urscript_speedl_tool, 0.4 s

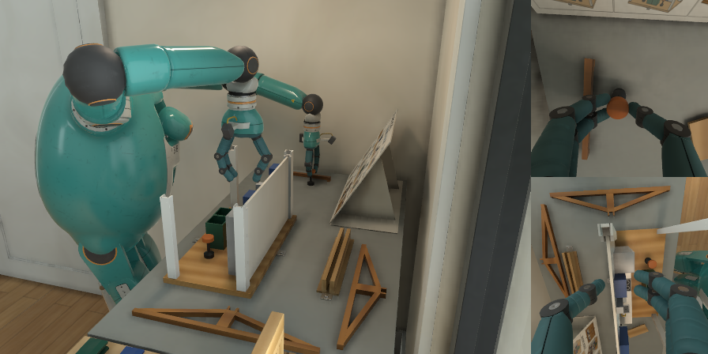R -51 341 922, 0 100 0, -95 0 31, 40, tips 0 -29 145, 12 28 146, -12 28 146. L 154 543 1500, 0 100 0, -31 0 -95, 22, tips 0 19 145, 12 -20 146, -12 -20 146. Base. Camera 584, 0 35 94, 100 1 0

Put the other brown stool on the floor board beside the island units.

speedl(in_tool([0.000, 0.000, 0.000, 0.00, 0.00, 0.00]), a=5) # right
rq_move(174) # right
set_thumb([0.000, 0.000, 0.000]) # right
set_index([0.000, 0.000, 0.000]) # right
set_middle([0.000, 0.000, 0.000]) # right
speedl(in_tool([-0.008, 0.026, -0.104, 0.00, 0.00, 0.10]), a=5) # left
rq_move(243) # left
set_thumb([0.000, -0.011, -0.003]) # left
set_index([0.000, 0.011, -0.003]) # left
set_middle([0.000, 0.011, -0.003]) # left
set_base([0.000, 0.000, 0.000])
